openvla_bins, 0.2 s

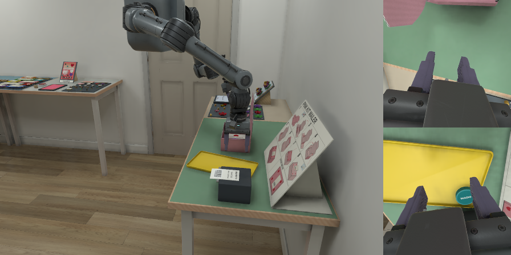R 186 82 1178, 1 93 37, 98 6 -17, 72. L 245 -138 1563, 31 93 18, -89 22 40, 40. Base. Camera 605, -1 -93 -37

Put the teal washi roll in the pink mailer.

137 150 100 128 128 128 195 128 128 128 128 128 128 108 128 128 128
